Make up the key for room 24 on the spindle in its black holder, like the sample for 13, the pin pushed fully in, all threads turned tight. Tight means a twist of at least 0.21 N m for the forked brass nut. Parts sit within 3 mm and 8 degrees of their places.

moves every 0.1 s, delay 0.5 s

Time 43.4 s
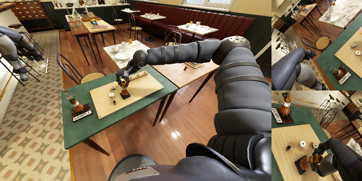C548 R483599349500600500416500554020t514528624i524562626m506564625r490543556l478542551e582535324 L419541311500600500530500405096t515512623i521394624m504394625r487393622l472396602e371529240

R500499500500551499500e452498503
R500499500500541499500
R500499499499528499500t502510498i499495499m500494498
R500499499499513500500t501503500i500499500m500498500
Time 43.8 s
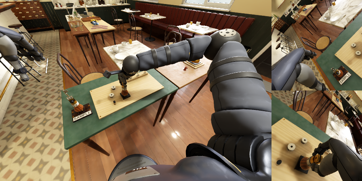C548 R483599349500600500465500594020t514528624i524562626m506564625r490543556l478542551e570531326 L419541311500600500530500405096t515512623i521394624m504394625r487393622l472396602e371529240

R500499499500497500500t500499500i500501500m500501500
R501499499500478500500t500498500i500502500m500502500e518495499
R501499500500462500500t500497499i500503499m500503499
R501500499500453500500t500497500i500504500m500504500
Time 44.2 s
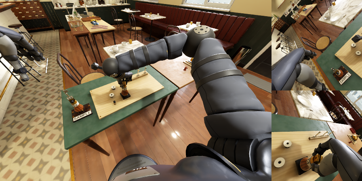C548 R483599349500600501536499593020t514528624i524562626m506564625r490543556l478542551e552530328 L419541311500600500530500405096t515512623i521394624m504394625r487393622l472396602e372529240

R501500499499448500500t500497500i500503500m500503500e549504496
R501500500499447500500t500499500i500504500r500500503l500499501
R501500500500448501500r500498506l501498505e541506492
R500501499500454501500t501501500r500499504l500498504e530501492
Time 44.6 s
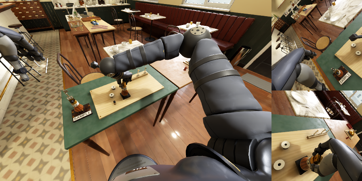C548 R483599349500600500525500597025t514526625i524564626m506566626r490543556l478542551e557529328 L419541311500600500530500405096t515512623i521394624m504394625r487393622l472396602e372529240

R500500500500461501500r500498505l501499506
R500500500500464501500r500499504
R500500501500465501500r500498503l501499504
R500499501500465500500r500500502l500500502
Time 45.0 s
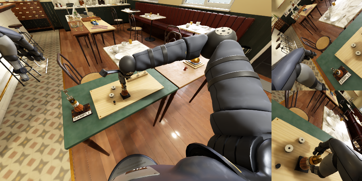C548 R483599349501600500459500591031t514523624i524568626m506569625r490543557l478542551e572531326 L419541311500600500530500405096t515512623i521394624m504394625r487393622l472396602e371529240

R500499500500465500500r500500502l500500501e500534506
R500500500500462500500i500499500e494547508
R501501500500458500500e484546509
R501501500500453500500
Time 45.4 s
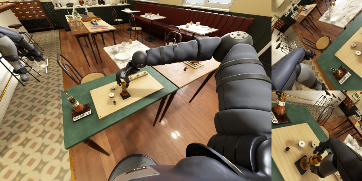C548 R483599349500600500410500543031t515524624i524570625m506570625r490541564l479539558e582535324 L419541311500600500530500405096t515512623i521394624m504394625r487393622l472396602e371529240

R500501500500449500500
R499500499500446500500
R499500499501445500500e446496507
R499500500501447500500t500505500i500495500m500495500
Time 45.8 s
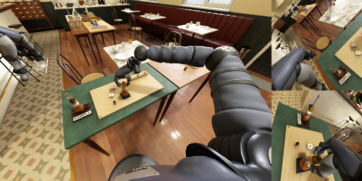C548 R483598349500600500400500497031t515524624i524570625m506570625r490540566l479539560e581547327 L419541311500600500530500405096t515512623i521394624m504394625r487393622l472396602e371529240

R500499500501452499500e450490500
R501500500501464499500t500502500i500495500m500495500
R500499500501482499500t500499500i500495500m500495500
Ri499495500m500499500
